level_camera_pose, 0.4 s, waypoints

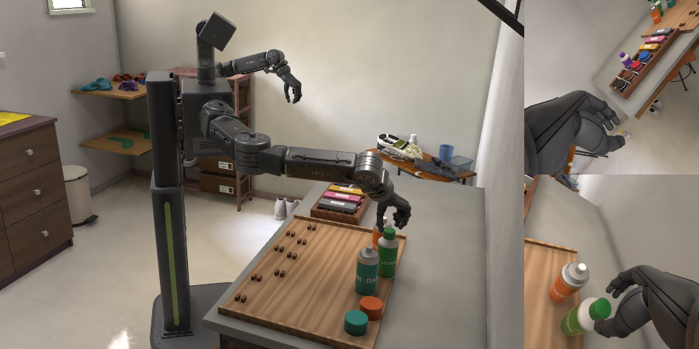R 331 577 1079, 0 100 0, 91 0 41, 42, tips 13 12 104, 20 66 106, 5 67 105, -8 34 55, -18 33 50. L 129 461 2015, 0 100 0, -81 0 58, 15, tips 13 -25 105, 20 -53 105, 5 -54 105, -9 -34 55, -18 -33 50. Base. Camera 734, 0 37 93, 100 0 0
R583644520500600500591500541042t500500500i500500500m500500500r500500500l500500500 L532615754500600500419500558015t500500500i500500500m500500500r500500500l500500500 B500500500

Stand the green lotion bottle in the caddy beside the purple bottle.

R583649520500600500591500541029t500506500i500492500m500492500r500500501 Lt499500499r500500499
